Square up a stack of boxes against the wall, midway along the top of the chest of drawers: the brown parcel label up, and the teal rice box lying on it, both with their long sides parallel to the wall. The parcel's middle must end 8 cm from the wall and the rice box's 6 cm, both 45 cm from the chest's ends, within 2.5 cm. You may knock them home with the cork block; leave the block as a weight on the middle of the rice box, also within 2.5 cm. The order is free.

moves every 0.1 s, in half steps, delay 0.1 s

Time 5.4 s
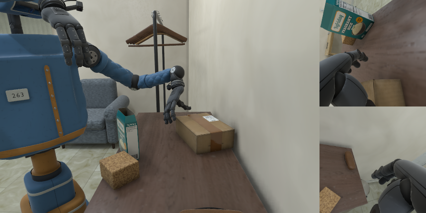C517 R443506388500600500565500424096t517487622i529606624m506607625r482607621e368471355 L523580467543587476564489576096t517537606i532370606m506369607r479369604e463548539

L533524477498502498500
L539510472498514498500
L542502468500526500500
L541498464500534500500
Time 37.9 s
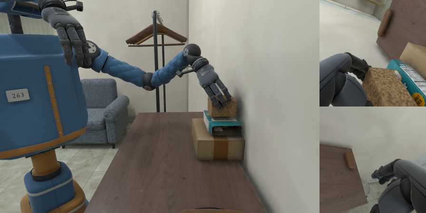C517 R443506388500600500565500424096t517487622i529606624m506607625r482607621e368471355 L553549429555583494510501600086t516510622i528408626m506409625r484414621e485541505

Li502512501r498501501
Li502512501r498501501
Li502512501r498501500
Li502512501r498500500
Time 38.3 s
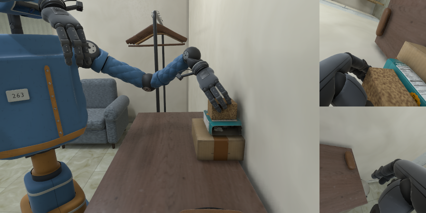C517 R443505388500600500565500424096t517487622i529606624m506607625r482607621e368471355 L553551429555583494510501600086t516510622i528408626m506409625r484414622e484542505

Lt499491502i502508501m500511499r499500500
Lt500498500i500502500m500503500
Lt500501500i500499500m500499500r500499500
L496494501t500501500i500499500m500499500r500498500
L496488501t500502500i500498500m500498500r500497500
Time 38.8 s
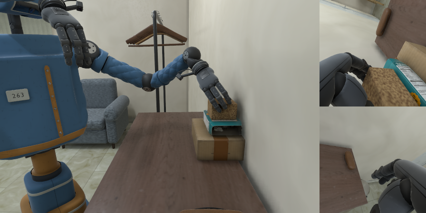C517 R443505388500600500565500424096t517487622i529606624m506607625r482607621e368471355 L553551429555583494510501600090t516513621i528406625m506407626r484413622e484542505

L494474501t500502500i500498501m500498500r500497500
L488460502t500503499i501494500m500490500r499490500
L482448502t501506497i501488496m500485498r498483499
L470442502t501510494i502484492m500482494r498481496
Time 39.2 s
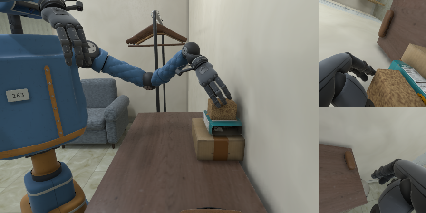C517 R443505388500600500565500424096t517487622i529606624m506607625r482607621e368471355 L551545429555583494510501600096t516515621i528400626m506400626r483405622e485540505

L446442505t501506496i502484492m500487494r498484495
L424444506i501492495r499489496
L408450509e498496514
L404454507r500498499e497500510
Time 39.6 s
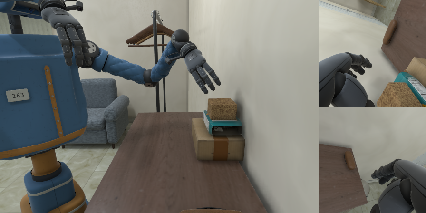C517 R443505388500600500565500424096t517487622i529606624m506607625r482607621e368471355 L539533430556583494510501600096t517521617i530385618m506384620r481385617e486537508

L410458506
L422464507
L440472506
L460482503
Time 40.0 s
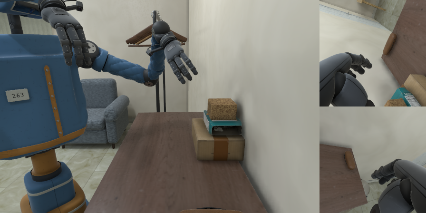C517 R442505388500600500565500424096t517487622i529606624m506607625r482607621e368471355 L521525431556583494510501600096t517521617i530385618m506384619r481384616e485536511

L480490501
hold
hold
L496498501
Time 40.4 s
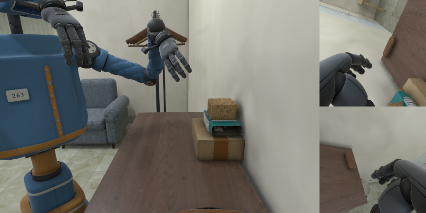C517 R443505388500600500565500424096t517487622i529606624m506607625r482607621e368471355 L518524432555583494510501600096t517521617i530385618m506384619r481384616e486536511

hold
hold
hold
hold
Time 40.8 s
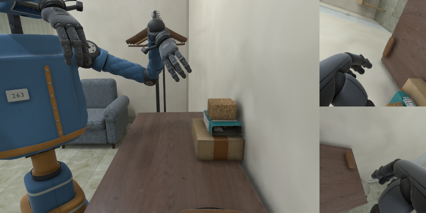C517 R443505388500600500565500424096t517487622i529606624m506607625r482607621e368471355 L518524432555583494510501600096t517521617i530385618m506384619r481384616e486536511

hold
L496496501
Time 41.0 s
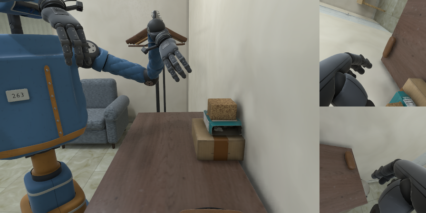C517 R443505388500600500565500424096t517487622i529606624m506607625r482607621e368471355 L518524432555583494510501600096t517521617i530385618m506384619r481384616e486536511

done
